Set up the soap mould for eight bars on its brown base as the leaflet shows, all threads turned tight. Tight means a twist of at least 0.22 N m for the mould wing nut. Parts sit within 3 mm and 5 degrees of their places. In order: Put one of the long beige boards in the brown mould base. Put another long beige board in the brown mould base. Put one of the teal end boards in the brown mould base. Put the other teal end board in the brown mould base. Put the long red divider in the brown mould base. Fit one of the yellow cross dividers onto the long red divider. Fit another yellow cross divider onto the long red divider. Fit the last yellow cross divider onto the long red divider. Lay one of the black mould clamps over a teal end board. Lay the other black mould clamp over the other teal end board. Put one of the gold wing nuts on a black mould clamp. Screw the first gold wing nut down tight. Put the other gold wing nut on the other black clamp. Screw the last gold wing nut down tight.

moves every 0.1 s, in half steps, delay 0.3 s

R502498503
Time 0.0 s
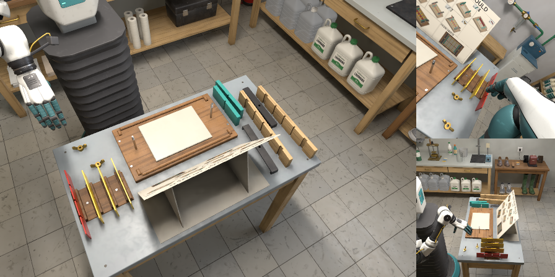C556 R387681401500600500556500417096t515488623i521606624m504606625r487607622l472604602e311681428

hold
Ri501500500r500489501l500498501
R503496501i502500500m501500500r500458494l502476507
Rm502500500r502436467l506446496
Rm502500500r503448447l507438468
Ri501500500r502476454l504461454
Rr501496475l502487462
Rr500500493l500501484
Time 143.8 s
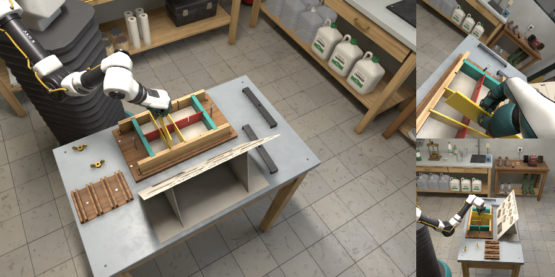C556 R466699417499600500591501542000t515540624i523554625m506554625r490541557l478541551e382686437

R548508540511496496500
R522502519
hold
hold
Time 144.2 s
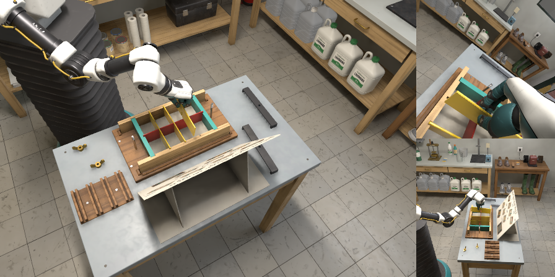C556 R482702430500600503588498548000t515540624i523554625m506554625r490543556l478542550e395680448

hold
hold
hold
hold
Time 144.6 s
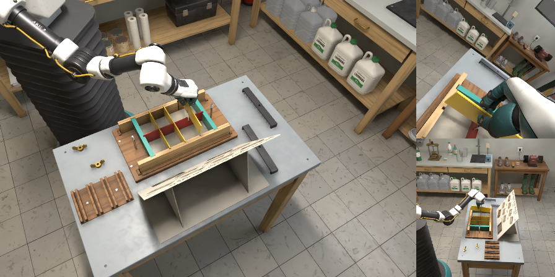C556 R485702432501600506587496549000t515540624i523554625m506554625r490543556l478542550e397678449

R498498501
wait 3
R497504504495500496500
R495510503491500492500
R496512505
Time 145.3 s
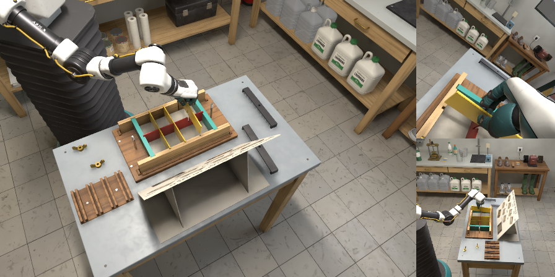C556 R485703432501600506587496549000t515540624i523554625m506554625r490543556l478542550e397678449

R497508504496500497500
R499506503
R498506501
R498504501
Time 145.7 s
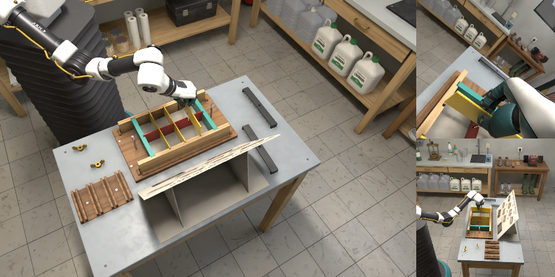C556 R485705432505600502587494549000t515540624i523554625m506554625r490543556l478542550e395681450

R500504500
R502502499499500498500
R501500497
R498502501496500497500
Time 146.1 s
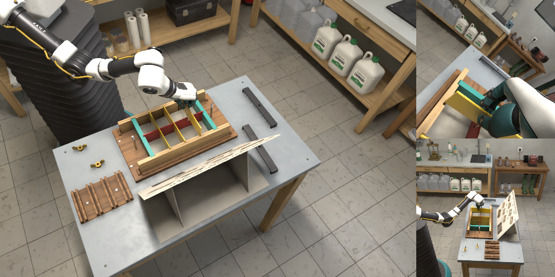C556 R485707432505600502587495549000t515540624i523554625m506554625r490543556l478542550e395682450

R497504504495500498500
R497504506494500497500
R496504505494500497500
R495508507
